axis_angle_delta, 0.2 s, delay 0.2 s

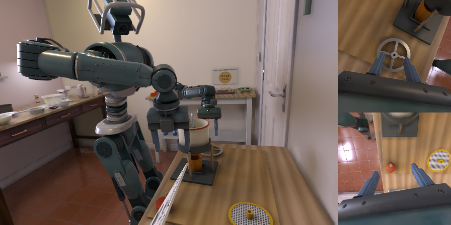R 345 -445 203, -1 18 -98, 100 3 0, 78. L 459 -86 97, 2 -46 -89, -100 -5 1, 46. Base. Camera 450 -964 454, -19 94 -27, 98 17 -9

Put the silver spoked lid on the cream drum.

right position: 0.0 0.0 0.0
left position: -0.3 -0.5 -3.8; rotation: -0.70 -0.21 -0.69 1.3
base: 0.0 0.0 0.0
